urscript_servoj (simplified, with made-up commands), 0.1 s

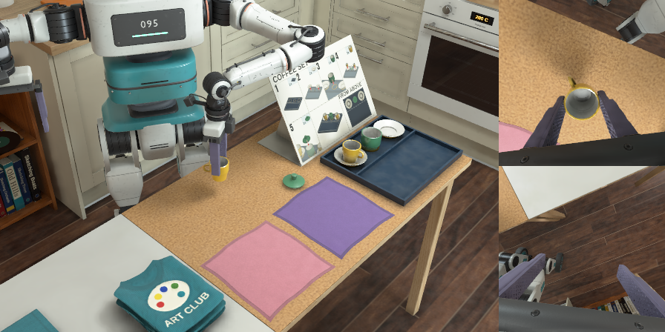R joints 104 80 -82 117 -78 108 -141, 353 -380 1074, 0 0 -100, 0 -100 0, 128. L joints 85 39 -98 116 81 -81 -41, 384 136 884, 1 0 -100, -87 49 -1, 57. Torso joints 393. Base. Camera 1737 -157 1931, -77 22 -61, 27 96 1
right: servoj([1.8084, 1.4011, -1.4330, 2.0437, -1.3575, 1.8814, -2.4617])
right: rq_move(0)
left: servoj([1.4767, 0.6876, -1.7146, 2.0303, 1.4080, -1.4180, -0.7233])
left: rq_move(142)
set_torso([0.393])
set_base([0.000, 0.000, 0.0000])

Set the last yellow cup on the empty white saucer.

right: servoj([1.8089, 1.3996, -1.4327, 2.0443, -1.3571, 1.8821, -2.4596])
left: servoj([1.5285, 0.7697, -1.6668, 2.0571, 1.4834, -1.4726, -0.7106])
left: rq_move(162)
set_base([0.000, 0.000, -0.0001])
